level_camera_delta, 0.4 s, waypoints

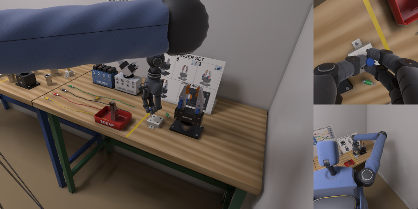R 6 582 862, -2 100 2, -54 -3 84, 0, tips 0 -8 176, 15 12 178, -15 8 178. Base. Camera 673, 3 54 84, 100 -5 0

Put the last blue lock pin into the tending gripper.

R517467474524500490500t500507497i500494497m500495498 B500500500
